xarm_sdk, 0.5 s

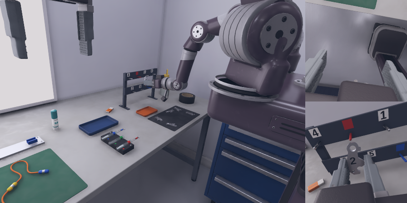R 662 -211 174, 98 2 -19, 1 -100 -6, 27. L 298 447 424, 0 0 -100, 0 -100 0, 94. Base. Camera -23 582 465, 58 -73 -37, -76 -65 8
right.set_servo_cartesian([661.7, -210.6, 173.9, -162.5, -78.3, -16.8])
right.set_gripper_position(241)
left.set_servo_cartesian([298.3, 446.6, 423.8, 179.9, 0.1, 0.0])
left.set_gripper_position(850)
base.move(0.0, 0.0, 0.0)

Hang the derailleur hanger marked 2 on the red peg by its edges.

right.set_servo_cartesian([682.7, -210.9, 172.4, -176.1, -82.1, -2.9])
right.set_gripper_position(0)
left.set_servo_cartesian([298.3, 446.4, 423.8, 179.9, 0.0, 0.0])
